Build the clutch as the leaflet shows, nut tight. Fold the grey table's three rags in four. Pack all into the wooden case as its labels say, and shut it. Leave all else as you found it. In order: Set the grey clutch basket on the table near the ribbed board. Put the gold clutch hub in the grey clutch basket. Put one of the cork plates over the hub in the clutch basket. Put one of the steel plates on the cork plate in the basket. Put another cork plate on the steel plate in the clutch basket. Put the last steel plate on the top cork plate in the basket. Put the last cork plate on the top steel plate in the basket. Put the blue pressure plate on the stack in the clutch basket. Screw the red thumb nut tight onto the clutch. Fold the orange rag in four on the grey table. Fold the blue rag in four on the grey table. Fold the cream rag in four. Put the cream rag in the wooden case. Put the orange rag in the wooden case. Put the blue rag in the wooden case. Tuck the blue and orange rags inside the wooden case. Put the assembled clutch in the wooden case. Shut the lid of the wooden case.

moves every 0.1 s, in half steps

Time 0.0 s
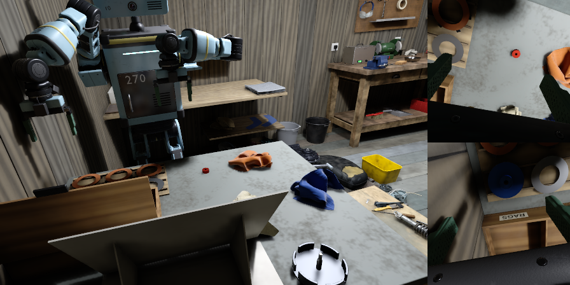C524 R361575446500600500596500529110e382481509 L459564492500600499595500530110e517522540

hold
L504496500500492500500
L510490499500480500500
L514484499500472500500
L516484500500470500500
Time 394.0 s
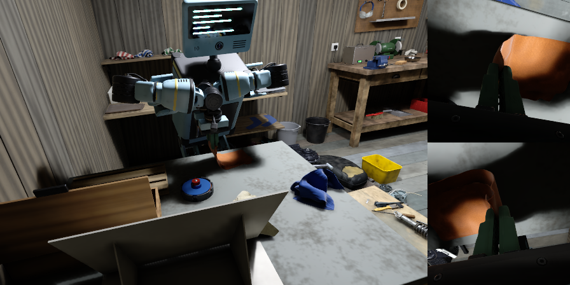C524 R494614488497599513403500475004e421544475 L490613509502600491597500526004e565551524

R549490518e553482499 L548492517
R545498518e548488499 L544498515500498500500
R542504514 L541504513
R541508513 L541508513
R541510513 L541510513
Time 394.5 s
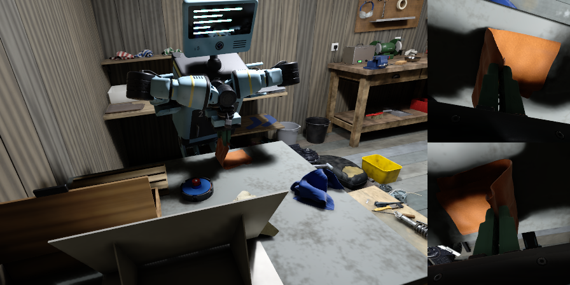C524 R505613492496599513404500473004e434543475 L501613513502600491596500527004e577551527

R539514512 L538516514e538500514
R537520511 L536522513
R535524510 L535524510
R534526512 L535524510
R531528510 L531526510
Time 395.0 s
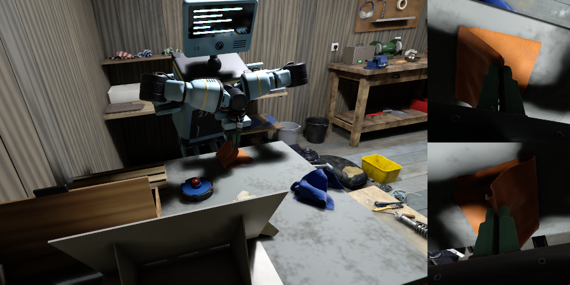C524 R516619495496599513404500473004e445545474 L512618516502600491596500527004e586553531

R525530509 L525530509
R521532507 L521534507
R519532506 L519532506
R518532505 L518530505
R516532504 L515530506
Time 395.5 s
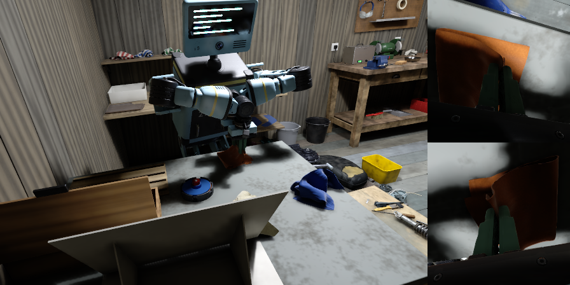C524 R522626497496599513404500473004e452550474 L517626518502600491596500527004e591558533

R513530505 L513532505
R511528504 L511530504
R506524501 L506524501
R500520500 L500518500
R496516498 L498516499
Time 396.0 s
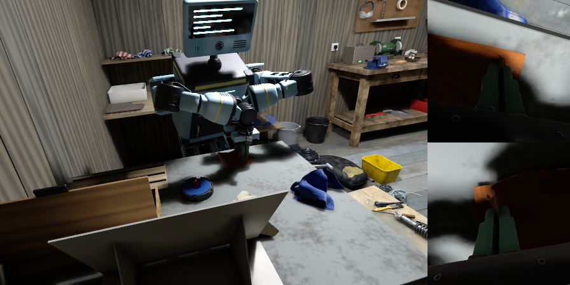C524 R524634498496599513404500473004e456554474 L520634519502600491596500527004e593562533

R496514500500500500514 L498516499500500500514
R498510499 L498510499
R500504500
hold
hold
hold
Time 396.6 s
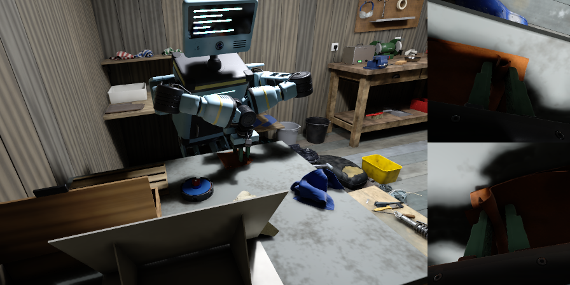C524 R524636498496599513404500473018e455556474 L520636519502600491596500527018e593564532

R500500500500500500519 L500500500500500500519
R502500501 L502500501
R504500502 L504500502
R506500501 L506500501
R506500501
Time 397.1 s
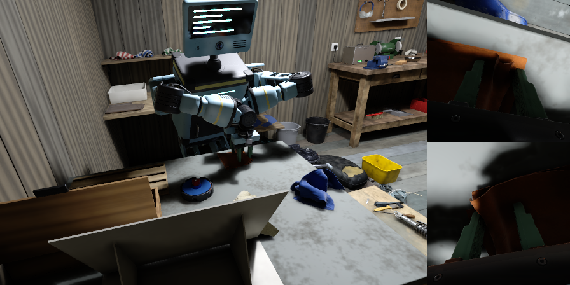C524 R525636498496599513404500473037e456556474 L520636519502600491596500527037e593564533

Re507492504 L504500502
R504498502 L504498502e505492503
R504486502 L504486502
R502474501 L502474501
R500468500 L502468501
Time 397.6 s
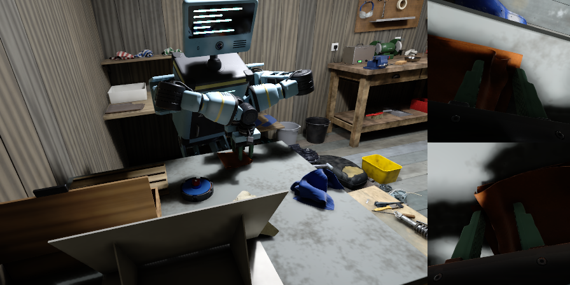C524 R526634498497599513404500473037e457553475 L521634519502600491596500527037e594561534

R502466501 L503466499
R502468501 L503468499
R502470501 L502470501
R501482498 L500482500
hold
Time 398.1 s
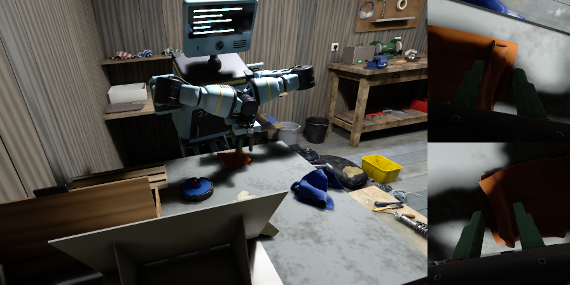C524 R526626498497599513404500473037e456549476 L522625520502600491596500527037e595557535

R500500500
L500500500
R500496500500500500503 L502496501
R492480493497500501500 L517480502
R486464488 L531464506
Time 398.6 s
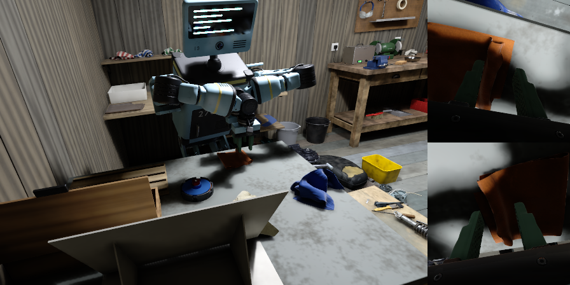C524 R525624498496599513404500473040e455548476 L523624520502600491596500527037e596556536

R485454485498500499500 L539454508
R484454484496500498500 L539454508e537472536
R485454482 L538454505e536472538
R485454482497500501500 L543456505503500499500e534478539
R483460481496500500500 L559458500504492500500e543482551
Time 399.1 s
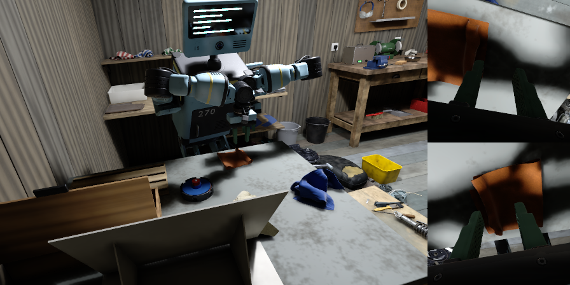C524 R521611493497600510404500473040e448542476 L535610522502600492596500527037e606550546

R484466480492500498500 L574458495506484501500
R482470479490500497500 L581460494508482502500
R483468477490500497500 L583462493508482502500
R483470477492500498500 L582462492508482502500
R484472480491500500500 L577464492508482502500
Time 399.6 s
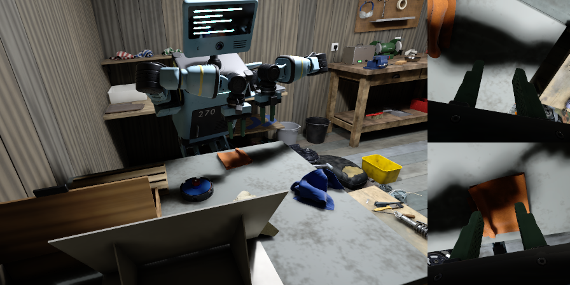C524 R516602487500600502404500473040e441537477 L557600520500600499590500543037e619549563

R491482488 L548478496504488502500
L516494500
hold
R498502499
hold
hold
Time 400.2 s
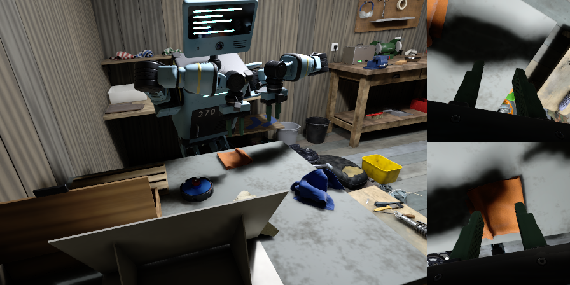C524 R515601486500600500404499473040e440535478 L561598520500600500589500546037e622549567

R490496492500508500500 L508496461495504497500e490492485
R480492482500516500500 L514494424489506494500e483492473
R475490475501518498500 L516494408487506495500e480498466
R474490477501518498500 L517494411485506494500e481498469
R476488478500518500500 L519492410485506494500e479498468
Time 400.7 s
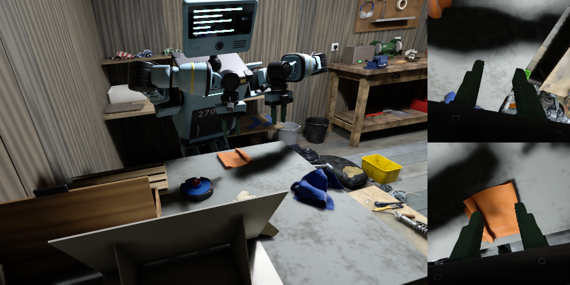C524 R510599482500600500401500485040e434535478 L564596502503600491591501542037e618548560

R476488478500520500500 L518494409485508494500e477498467
R476490478500520500500 L518494409485508494500
R476490478500518500500 L518492409485506494500
R478490479500518500500 L517494411485506494500
R476490478500518500500 L518492409485508494500
